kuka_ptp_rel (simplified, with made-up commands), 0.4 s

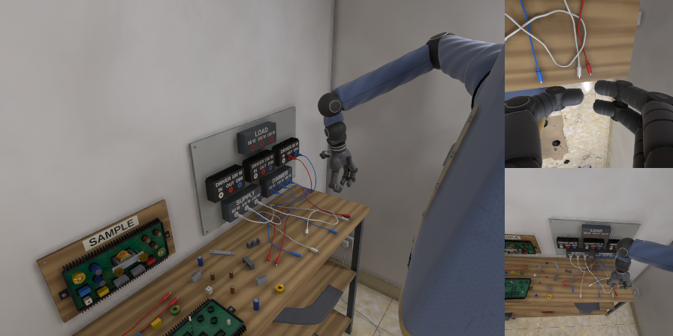R joints 106 68 -126 120 -81 -9 -122, 540 -531 159, -10 -20 -97, -13 -97 21, 13, tips 0 -19 158, 15 17 160, -15 17 160. Torso joints 841. Base. Camera 113 538 750, 60 -70 -40, -77 -63 -6

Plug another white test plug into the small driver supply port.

PTP_REL {A1 -1.27, A2 -0.27, A3 -0.51, A4 -0.45, A5 1.47, A6 -1.20, A7 -1.20}
GRIP(13.0)
SET_torso({t1 -9.3})
